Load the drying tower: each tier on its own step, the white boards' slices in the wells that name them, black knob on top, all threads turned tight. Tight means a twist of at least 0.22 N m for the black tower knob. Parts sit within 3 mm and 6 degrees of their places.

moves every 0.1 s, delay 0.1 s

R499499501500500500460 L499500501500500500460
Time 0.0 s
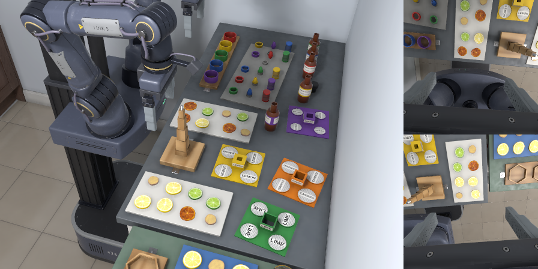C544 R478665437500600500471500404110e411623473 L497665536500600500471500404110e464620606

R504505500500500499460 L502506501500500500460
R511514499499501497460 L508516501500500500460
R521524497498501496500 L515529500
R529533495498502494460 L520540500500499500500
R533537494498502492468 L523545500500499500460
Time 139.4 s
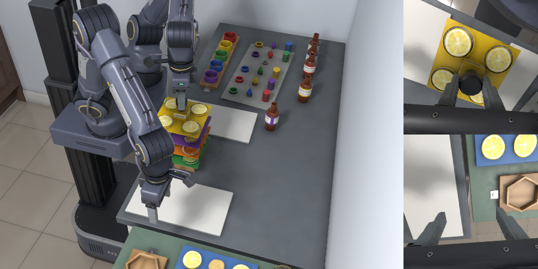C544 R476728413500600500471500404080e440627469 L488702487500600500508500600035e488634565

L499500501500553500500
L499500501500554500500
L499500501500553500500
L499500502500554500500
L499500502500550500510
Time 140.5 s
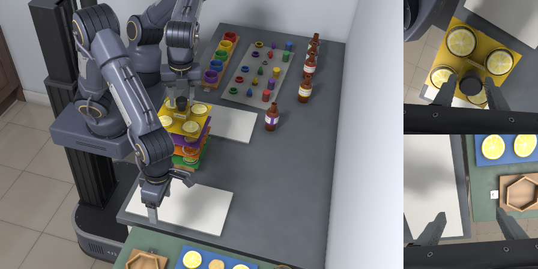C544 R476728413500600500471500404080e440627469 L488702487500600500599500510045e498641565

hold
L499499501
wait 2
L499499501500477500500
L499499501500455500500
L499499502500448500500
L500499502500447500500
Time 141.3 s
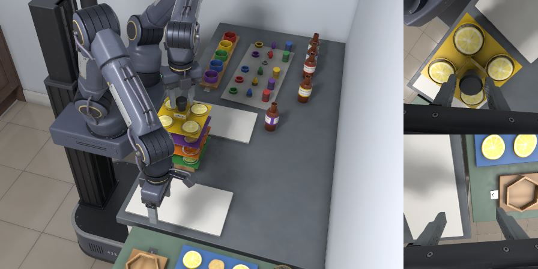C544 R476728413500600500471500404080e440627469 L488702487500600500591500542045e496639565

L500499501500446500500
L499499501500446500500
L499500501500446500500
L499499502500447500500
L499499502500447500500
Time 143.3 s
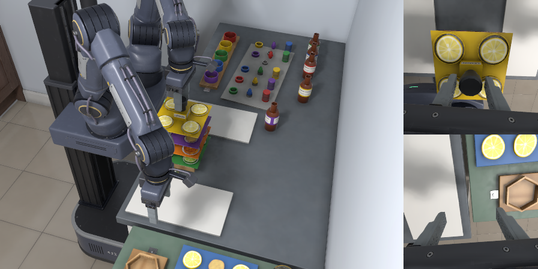C544 R476728413500600500471500404080e440627469 L488702487500600500475500403045e467628562

L499499501500447500500
L499499501500450500500
L499499501500469500500
L499500502500489500500
hold
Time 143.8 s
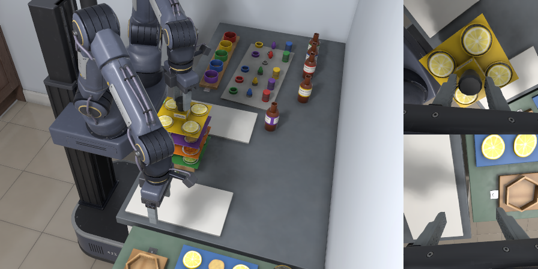C544 R476728413500600500471500404080e440627469 L488702487500600500558500418045e461628559

L500499501500500500484
hold
hold
hold
hold
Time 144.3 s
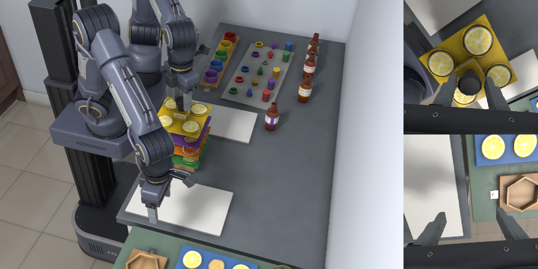C544 R476728413500600500471500404080e440627469 L488702487500600500559500419038e461628559

hold
L500499501499504500500
L500499501499523500500
L500499501499543499490
L500499501499552499500
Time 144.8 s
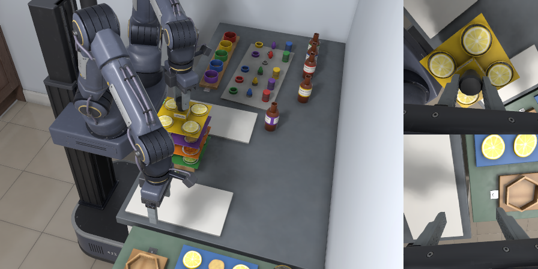C544 R476728413500600500471500404080e440627469 L488702487500600501547501412035e462628560

L500499501499554500500
L500499501499554500500
L500499501499552500500
L500500501499553500500
L500500501499554500500
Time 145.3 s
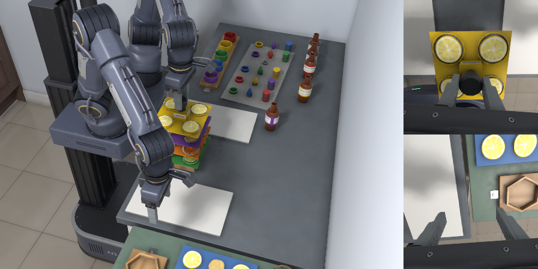C544 R476728413500600500471500404080e440627469 L488702487500600501453501412035e470628562

L500500501499553501500
L499500501499553501500
L499500501499553501500
L499500501499553501500e511503502
L499500501499554501500
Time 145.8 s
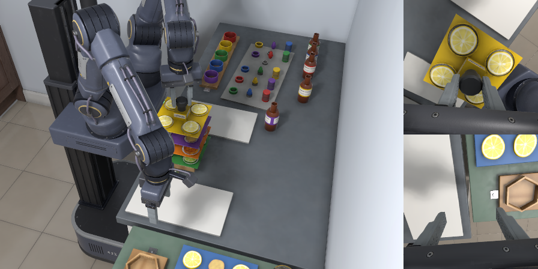C544 R476728413500600500471500404080e440627469 L488702487501600500400501494035e477629564

L499500501500553501500
L499500501500554501500
L499500501500554501500
L499500501500553501500
L499500501500553501500
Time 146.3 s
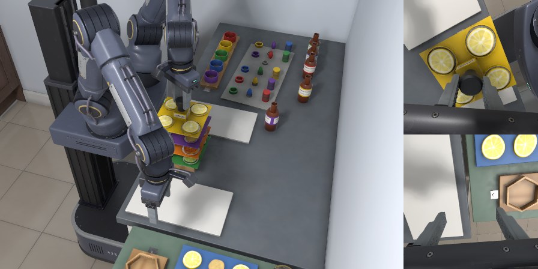C544 R476728413500600500471500404080e440627469 L488702487500600500441500581035e484632565

L499500501500554500500
L499500501500553500500
L499500501500554500500
L499500501500553500500
L499500501500554500500
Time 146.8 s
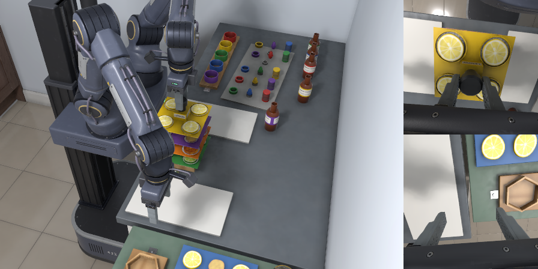C544 R476728413500600500471500404080e440627469 L488702487500600500536500593035e491635566

L500500501500554500500
L500500501500553500500
L500500501500551500510
L500500501500531500500
L500499501500511500500
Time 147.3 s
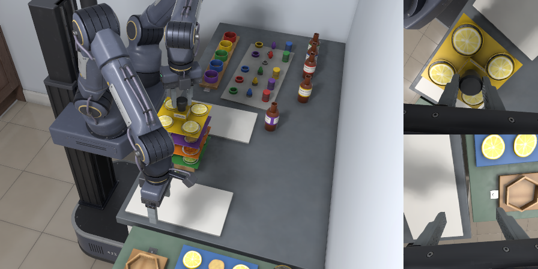C544 R476728413500600500471500404080e440627469 L488702487500600500598500520035e498640565

hold
hold
hold
hold
hold
L499500502500478500500
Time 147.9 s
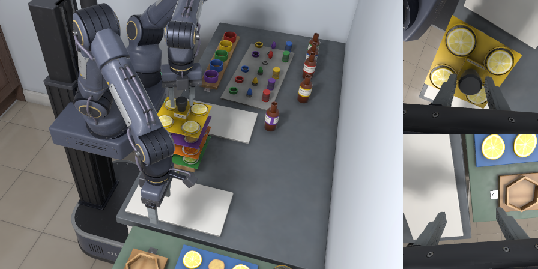C544 R476728413500600500471500404080e440627469 L488702487500600500599500510045e499641565

L499500502500456500500
L499499502500448500500
L499499501500448500500
L499499501500448500500
L499499501500448499500
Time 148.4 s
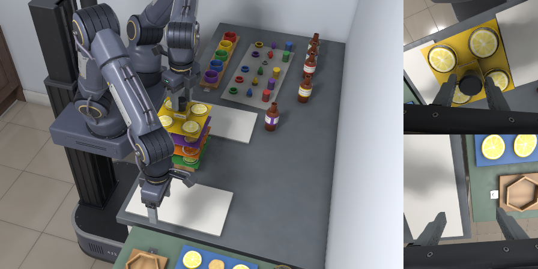C544 R476728413500600500471500404080e440627469 L488702487500600500561500579045e494637565

L499499501500447500500
L499499502500447500500
L500499502500448500500
L499499501500449500500
L499499501500449500500
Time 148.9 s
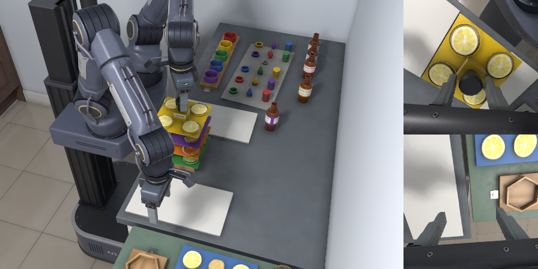C544 R476728413500600500471500404080e440627469 L488702487500600500468500595045e487633565

L499499501500448500500
L499500501500447500500
L500500501500447500500
L499499502500447500500
L499499502500448500500
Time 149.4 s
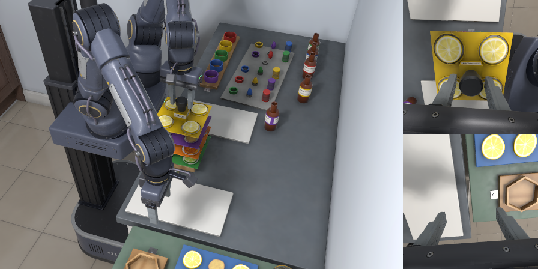C544 R476728413500600500471500404080e440627469 L488702487500600500403500526045e480630565

L499499501500448500500
L500499501500449500500
L500499501500448500500
L499499501500448501500
L499500501500447501500
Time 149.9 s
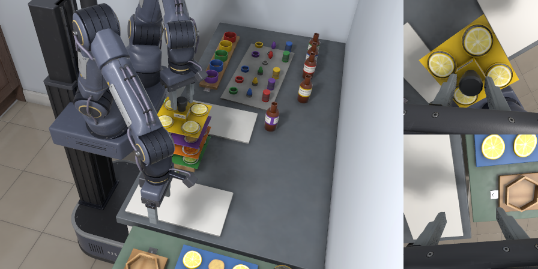C544 R476728413500600500471500404080e440627469 L488702487500600500424500435045e473628563

L499500502500447500500
L499499502500449500500
L499499501500451500500
L500499501500469500500
L499500501500488500500
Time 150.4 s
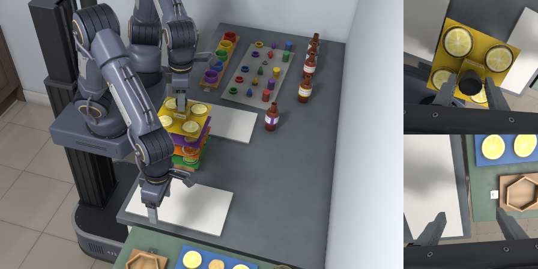C544 R476728413500600500471500404080e440627469 L488702487500600500506500400045e466627561

hold
L499500502500501500460
L499499502500501500460
L499499501500500500460
L499499501500500500461
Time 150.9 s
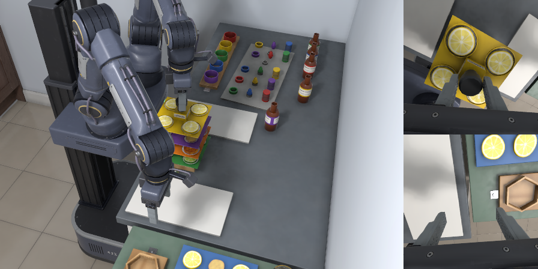C544 R476728413500600500471500404080e440627469 L488702487500600500511500401035e465627561

hold
hold
L499499501500504500500
L499499501500523500500
L499499501500543499500
L499499501499553500500
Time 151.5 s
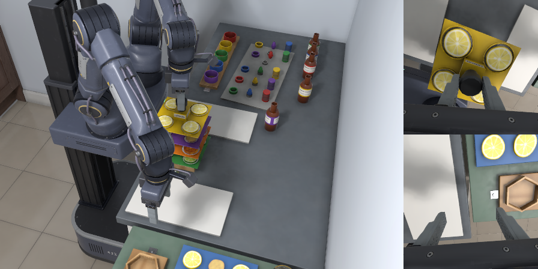C544 R476728413500600500471500404080e440627469 L488702487500600500488500401035e466628561

L499499501499555500500
L499499501499553500500
L499499501499554500500
L499499501499554500500
L499499501499554500500
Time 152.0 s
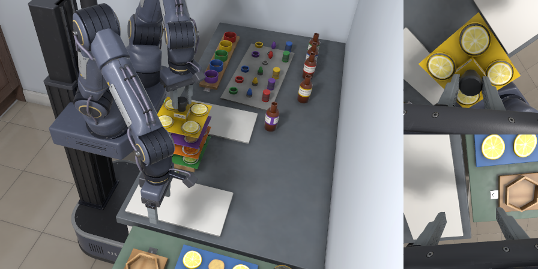C544 R476728413500600500471500404080e440627469 L488702487500600500409500458035e474629563

L499499501499554500500
L499499501499555500500
L499499501499555500500
L500499501500555500500
L500499501500553501500
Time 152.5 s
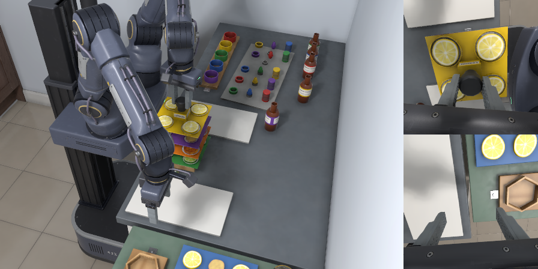C544 R476728413500600500471500404080e440627469 L488702487500600500417500556035e481631565

L500499501500554501500
L500499501500554501500
L500499501500554500500
L500499501500554500500
L500499501500554500500
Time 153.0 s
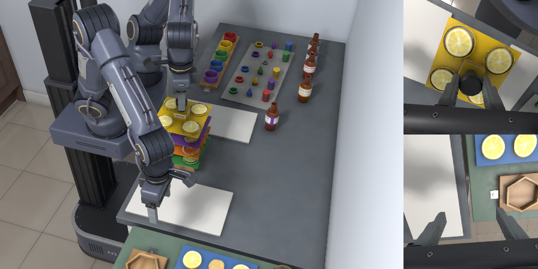C544 R476728413500600500471500404080e440627469 L488702487500600500505500600035e489634565

L500499501500554500500
L500499501500551500500
L500499501500531500500
L500499501500512500500
hold
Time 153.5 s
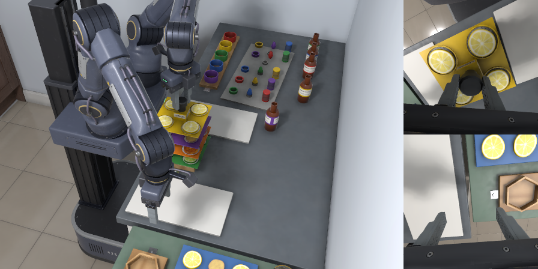C544 R476728413500600500471500404080e440627469 L488702487500600500573500568035e495638565

hold
L500499501500501500521
hold
hold
hold
hold
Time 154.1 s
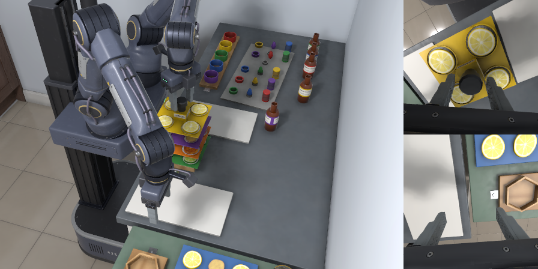C544 R476728413500600500471500404080e440627469 L488702487500600500574500567055e495638565

hold
L499498502
L499489502
L499478502
L500470505500498500500
L502468510500495500500
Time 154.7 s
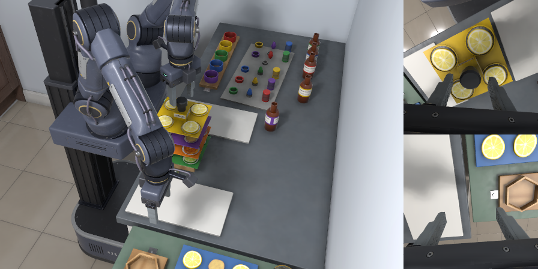C544 R476728413500600500471500404080e440627469 L488696488500600500574500567056e494637566

L504477518500491500500
L506488526500487500500
L508495531500484500500
L509496532500482500500
L508496532500482500500
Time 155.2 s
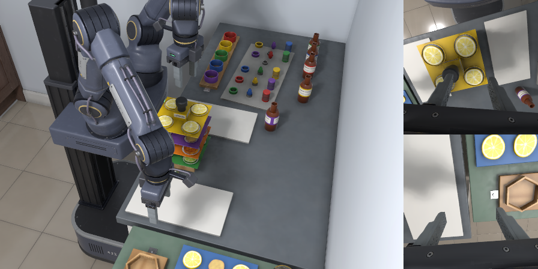C544 R476728413500600500471500404080e440627469 L492687499500600500557500582056e492632576

L508496533500483500500
L508496533500483500500
L508496530500484500500
L506497524500487500500
L504498518500491500500
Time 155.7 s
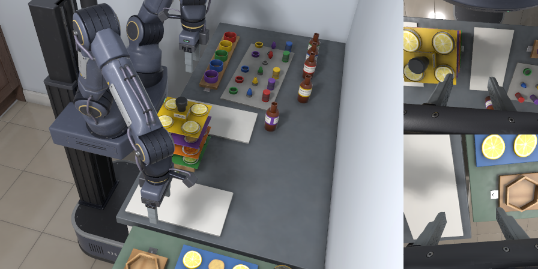C544 R476728413500600500471500404080e440627468 L496685516500600500529500596056e488627593

L502499510501495500500
hold
L499499501
hold
hold
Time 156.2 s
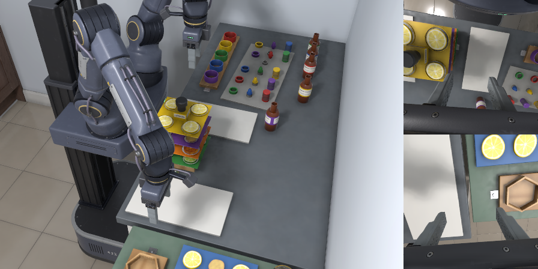C544 R476728413500600500471500404080e440627468 L497685519500600501522499597056e486626596

hold
hold
hold
hold
hold
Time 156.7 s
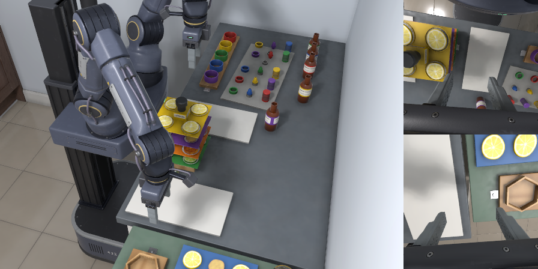C544 R476728413500600500471500404080e440627468 L497685519500600501522499597056e486626596

hold
hold
hold
hold
hold
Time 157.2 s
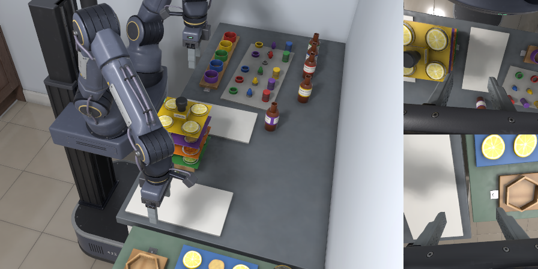C544 R476728413500600500471500404080e440627468 L497685519500600501522499597056e486626596

done
